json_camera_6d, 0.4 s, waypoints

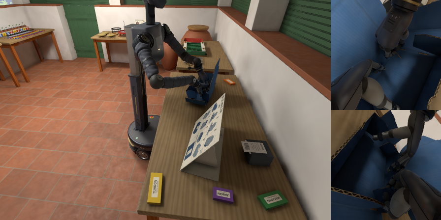R 319 -118 1463, 39 83 39, 60 -55 57, 0, tips 18 38 106, 19 54 108, 7 46 61, -10 43 56, -22 42 51. L 318 -199 1550, 0 82 57, -60 -46 66, 96, tips 15 11 123, 21 -102 125, 4 -105 125, -12 -106 122, -28 -103 103. Base. Camera 780, 0 -82 -57
{"right": {"position": [0.319, -0.118, 1.463], "rotation": [-0.695, -0.013, 0.719, 0.604, -0.553, 0.574], "gripper": 0.000, "thumb": [0.018, 0.038, 0.106], "index": [0.019, 0.054, 0.108], "middle": [0.007, 0.046, 0.061], "ring": [-0.010, 0.043, 0.056], "little": [-0.022, 0.042, 0.051]}, "left": {"position": [0.318, -0.199, 1.550], "rotation": [-0.801, 0.341, -0.492, -0.599, -0.458, 0.657], "gripper": 0.096, "thumb": [0.015, 0.011, 0.123], "index": [0.021, -0.102, 0.125], "middle": [0.004, -0.105, 0.125], "ring": [-0.012, -0.106, 0.122], "little": [-0.028, -0.103, 0.103]}, "base": [0.000, 0.000, 0.000]}

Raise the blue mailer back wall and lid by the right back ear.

{"right": {"position": [0.319, -0.107, 1.465], "rotation": [-0.699, -0.022, 0.715, 0.606, -0.549, 0.575], "gripper": 0.000, "thumb": [0.019, 0.050, 0.100], "index": [0.021, 0.044, 0.101], "middle": [0.007, 0.045, 0.063], "ring": [-0.010, 0.044, 0.056], "little": [-0.021, 0.041, 0.051]}, "left": {"position": [0.308, -0.249, 1.552], "rotation": [-0.651, 0.434, -0.622, -0.758, -0.336, 0.559], "gripper": 0.095, "thumb": [0.015, 0.018, 0.120], "index": [0.021, -0.112, 0.121], "middle": [0.004, -0.112, 0.122], "ring": [-0.012, -0.112, 0.119], "little": [-0.028, -0.108, 0.100]}, "base": [0.000, 0.000, 0.001]}
